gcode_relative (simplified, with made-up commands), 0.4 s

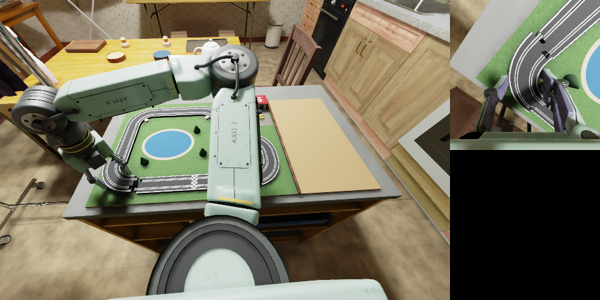R 506 312 880, 0 0 -100, 71 -71 0, 59. Base. Head -4 52. Camera 231 -6 1329, 61 -4 -79, -7 -100 0

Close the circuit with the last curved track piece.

G91 G1 X-0.3 Y-5.2 Z-6.8 A0.0 B0.0 C0.0 S52.0
